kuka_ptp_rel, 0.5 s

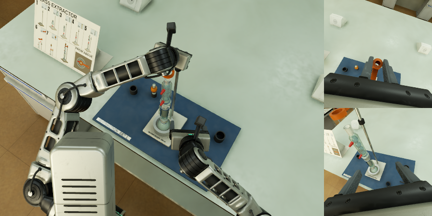R joints 89 33 -49 120 -113 94 48, 454 -56 390, 69 39 -62, 49 -87 0, 90. L joints 122 12 -85 58 -108 85 50, 629 83 493, 76 6 -65, 8 -100 0, 25. Torso joints 417. Camera 81 -161 1193, 42 23 -88, 53 -85 3

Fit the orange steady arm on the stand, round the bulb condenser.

L: PTP_REL {A1 -2.97, A2 3.31, A3 -1.29, A4 7.65, A5 -1.89, A6 -1.43, A7 4.89}
L: GRIP(19.1)
